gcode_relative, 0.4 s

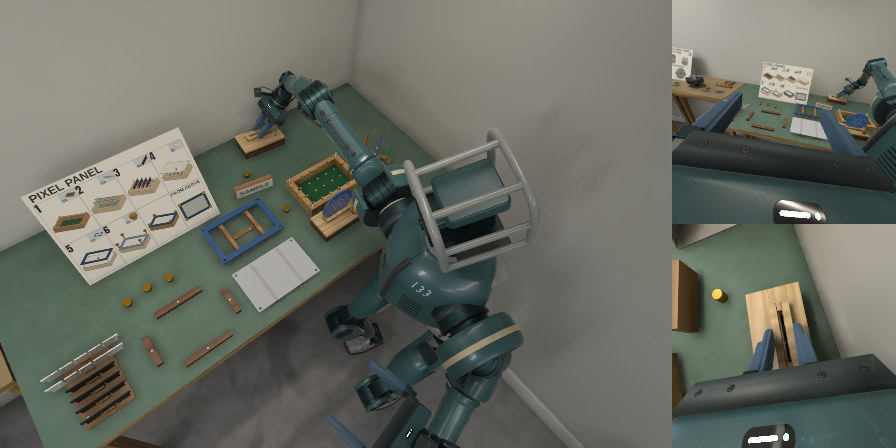R 227 -759 57, 62 9 -78, 15 -99 1, 27. L 355 199 394, 42 -90 -7, -90 -41 -13, 110. Base. Camera 495 281 1157, -28 -45 -85, -91 41 8

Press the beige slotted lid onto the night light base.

T1 G91 G1 X-0.9 Y-0.2 Z-9.5 A0.0 B0.0 C0.0 S0.4
